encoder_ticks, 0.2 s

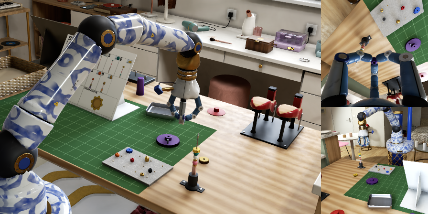R joints 24 39 -7 69 5 71 -40, 552 -269 221, 1 0 -100, 99 14 1, 12, tips 0 -14 132, 12 6 132, -12 7 132. Torso joints 541. Camera -620 -546 815, 87 26 -42, 32 -95 7
2326,2494,1964,2837,2105,2859,1594,12,0,-14,132,12,6,132,-12,7,132,541

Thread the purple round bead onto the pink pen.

2368,2514,1945,2802,2119,2876,1616,0,0,-11,130,5,3,128,-6,3,128,541
